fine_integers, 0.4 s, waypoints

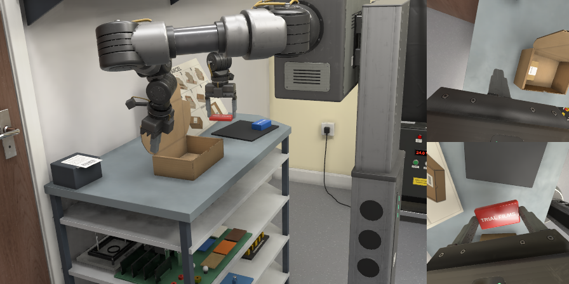R 513 -287 115, 0 0 -100, -98 -19 0, 89. L 494 219 150, 32 -16 -94, 0 -99 17, 0. Base. Camera -297 1376 628, 43 -84 -32, -90 -44 -5
51343,-28728,11508,24206,-20017,55,8899,49389,21852,15016,29333,466,4736,0,0,0,0

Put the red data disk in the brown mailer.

51391,-12865,11782,22404,-22032,-59,7800,49399,21877,15026,29322,463,4736,0,-4,0,5
